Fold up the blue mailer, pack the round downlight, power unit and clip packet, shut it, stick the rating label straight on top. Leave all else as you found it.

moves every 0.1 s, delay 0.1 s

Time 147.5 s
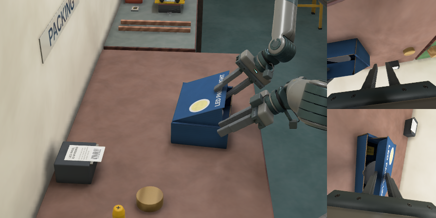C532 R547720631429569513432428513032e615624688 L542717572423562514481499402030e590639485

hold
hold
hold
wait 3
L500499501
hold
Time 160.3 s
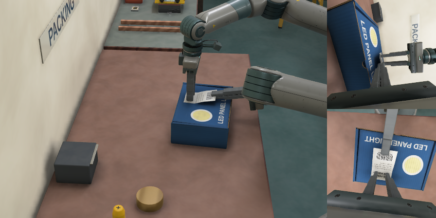C532 R523731645499600500483500402030e598656687 L542727642404521517479402504000e570672565

hold
L501499499
hold
hold
hold
L500499499
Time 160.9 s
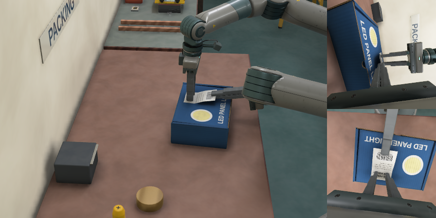C532 R523731645499600500483500402030e598656687 L542727642404521517479402504000e570672565

hold
hold
hold
L500500499500500500514
hold
hold
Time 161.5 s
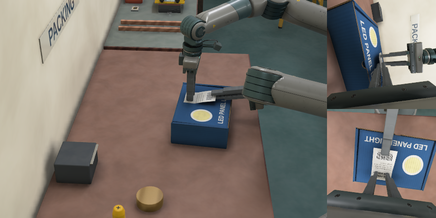C532 R523731645499600500483500402030e597656687 L542726642404521517479402504014e570672565

hold
L502499499
L511498498
L520496497
L528496495
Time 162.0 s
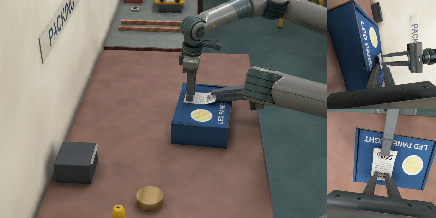C532 R523731645499600500483500402030e597656687 L543726641404521517479402504014e570672566

L528496495
L521497496
hold
hold
L501500499
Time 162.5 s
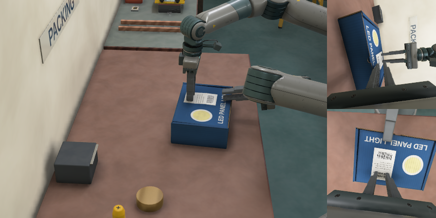C532 R523731645499600500483500402030e597656686 L552725640404521517479402504014e571673568

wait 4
L500500499
hold
hold
R502496499 L505491483500500498500e501480492
R505487499 L509482466499500496500e502455481
R520485496 L505475450498500491500e506428464
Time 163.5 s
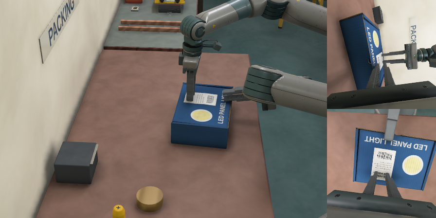C532 R523730645500600500483500402030e598656686 L552724636404523517478403504014e571668566

R534488493 L498476443497500486500e507425445
R534503493 L491477440497499482500e506436424
R522516496 L487480440497499480500e506453409
R509518498 L485481440497499480500e508468402
R502510499 L485481440496499480500e511481399
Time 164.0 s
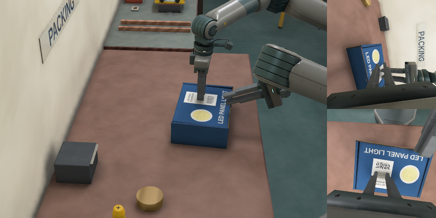C532 R532730643499600500483499401030e601652693 L550716615411542516459409508014e573646545

R502495499 L486480441496499480500e517486401
R505486499 L487481444497500481500e523490411
R520484497 L490486460498500486500
R534489495
R533505495
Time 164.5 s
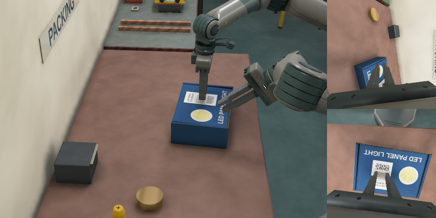C532 R537727642499600500483500402030e603650696 L544709593424564513437423511014e581639505

R522518498
R509519499
L500500500
hold
hold
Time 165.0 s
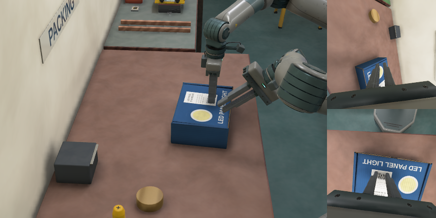C532 R542731641499600500483500401030e605650699 L544708593425565513436424511014e581639505

hold
R503485502 L501499500500500500526
R505467506e507484501
R512456519 L501499500
R521456533500500500503
R528465545
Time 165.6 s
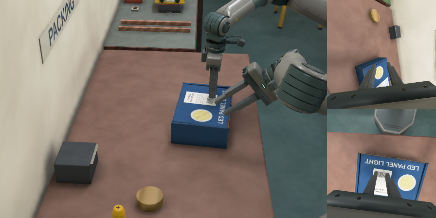C532 R544722644499600500483500401030e609644702 L544708593425565513436424511040e581638505

R530472551
R531475553e535491541
R531476552500500499507e537492540
R532475552e538493538
R531477549e536496534
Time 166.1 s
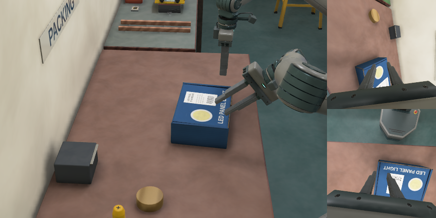C532 R554712663499600500483499401040e621641717 L544709593425565513436424511040e581639505

R522483535
R513491519
hold
hold
hold
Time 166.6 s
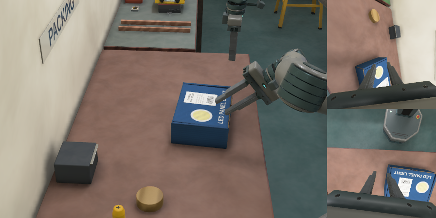C532 R562706676500600499483499402040e632639726 L544708593425565513436424511040e581639505

hold
hold
hold
L501499499
hold
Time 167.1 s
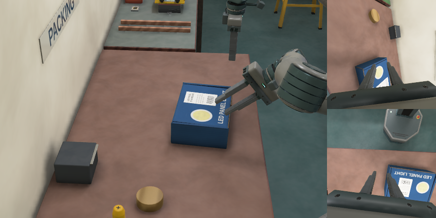C532 R562706676500600500483500402040e632639726 L544708593425565513436424511040e581639505

hold
hold
hold
hold
hold
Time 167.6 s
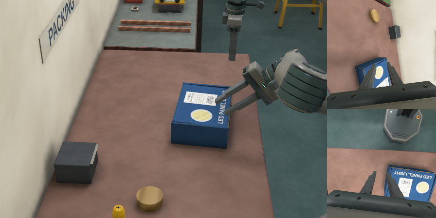C532 R562706676500600500483500402040e631639726 L544708593425565513436424511040e581639505

done
